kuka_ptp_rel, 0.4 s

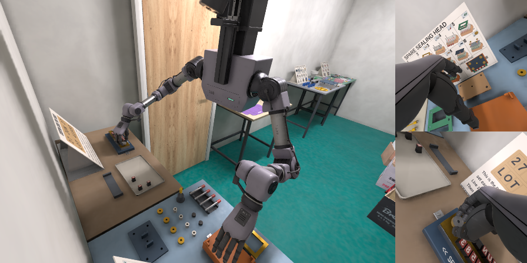R joints -21 55 99 64 -39 -18, 389 -506 64, -1 0 -100, 95 32 -1, 20, tips 15 29 125, 22 65 125, 5 62 125, -12 43 57, -28 40 52. L joints 3 30 117 25 -80 13, 487 386 198, 0 0 -100, -100 0 0, 96, tips 15 12 123, 26 -105 124, 5 -106 125, -16 -106 122, -40 -102 103. Torso joints 594. Base. Camera 838 516 795, -65 -56 -51, -69 72 8

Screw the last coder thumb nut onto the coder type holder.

R: PTP_REL {A1 0.10, A2 -12.12, A3 3.74, A4 -42.62, A5 -9.71, A6 51.40}
R: GRIP(4.2)
R: SET_thumb({thumb_x -0.4, thumb_y 1.1, thumb_z -0.6})
R: SET_index({index_x -1.0, index_y -1.7, index_z -0.7})
R: SET_middle({middle_x 0.0, middle_y -0.5, middle_z -0.9})
L: PTP_REL {A1 0.07, A2 -0.01, A3 -0.06, A4 0.00, A5 0.00, A6 -0.03}
